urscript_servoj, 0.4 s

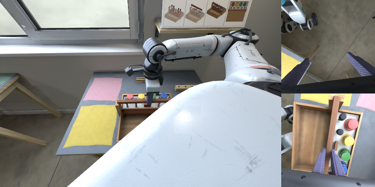R joints 85 73 -84 137 -90 92 13, 309 -274 158, -1 0 -100, 76 -65 -1, 17. L joints -10 109 21 121 112 -89 36, 341 371 262, 0 0 -100, 0 100 0, 128. Torso joints 349. Base. Head -42 50. Camera 127 -51 553, 48 -43 -77, -67 -74 0
servoj([1.4825, 1.2802, -1.4596, 2.3848, -1.5621, 1.6098, 0.2339]) # right
rq_move(222) # right
servoj([-0.1666, 1.9044, 0.3649, 2.1089, 1.9480, -1.5576, 0.6248]) # left
rq_move(0) # left
set_torso([0.349])
set_base([0.000, 0.000, 0.0000])
set_head([-0.7331, 0.8742])

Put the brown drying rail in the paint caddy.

servoj([1.4579, 1.2813, -1.4735, 2.3858, -1.5948, 1.5883, 0.2330]) # right
rq_move(255) # right
set_base([0.000, 0.000, 0.0003])
